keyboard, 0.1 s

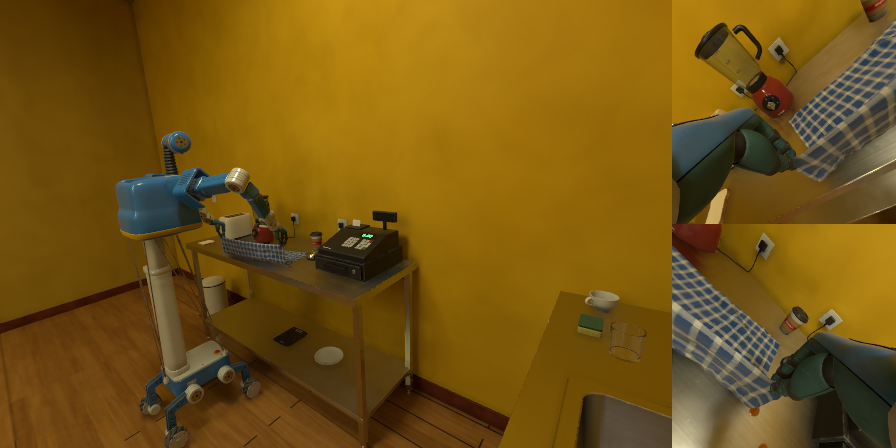R -358 523 1841, 3 100 6, 53 -7 84, 0, tips 16 39 125, 21 51 126, 6 50 125. L -834 523 2142, 4 100 7, -54 8 -84, 0, tips 14 -40 125, 20 -53 126, 4 -50 125. Base. Camera 656, -1 22 98, 100 6 0

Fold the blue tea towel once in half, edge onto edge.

R> d4 r1 w8 L> d4 w8
